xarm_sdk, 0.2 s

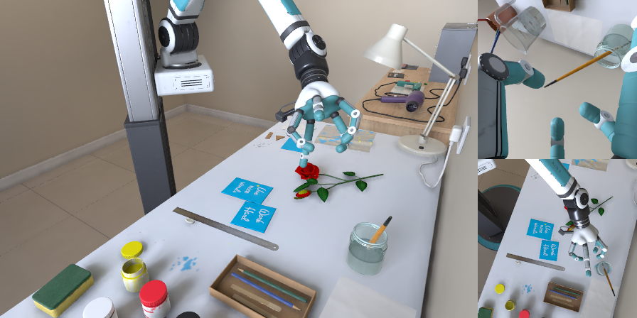R 334 -657 264, -9 -78 -62, 98 -17 8, 55, tips 0 -36 137, 111 -36 131, 21 29 137, -21 29 137, -111 -36 131. Camera 55 -1165 544, 15 86 -48, 98 -19 -3
arm.set_servo_cartesian([334.2, -656.7, 264.3, 172.9, 51.5, 74.6])
arm.set_gripper_position(298)
arm.move_thumb(0.0, -35.8, 137.0)
arm.move_index(111.2, -36.2, 130.7)
arm.move_middle(21.0, 29.0, 136.9)
arm.move_ring(-21.0, 28.8, 136.6)
arm.move_little(-111.2, -36.2, 130.7)

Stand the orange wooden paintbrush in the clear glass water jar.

arm.set_servo_cartesian([320.0, -620.3, 271.1, 175.7, 50.0, 77.2])
arm.set_gripper_position(300)
arm.move_thumb(0.0, -35.3, 136.9)
arm.move_index(113.5, -37.0, 128.4)
arm.move_middle(21.2, 29.3, 137.0)
arm.move_ring(-21.1, 29.2, 136.7)
arm.move_little(-113.4, -37.0, 128.4)
